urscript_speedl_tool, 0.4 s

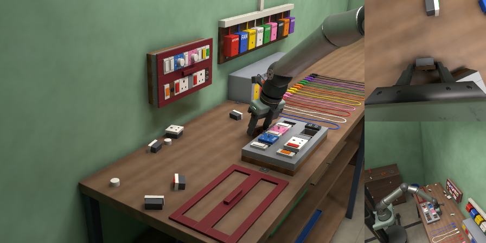R 249 530 1182, -18 94 29, 84 0 54, 57. Base. Camera 546, 0 39 92, 100 1 0

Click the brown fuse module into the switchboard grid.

speedl(in_tool([0.000, 0.000, 0.000, 0.01, -0.02, 0.00]), a=5)
rq_move(215)
set_base([0.000, 0.000, 0.000])
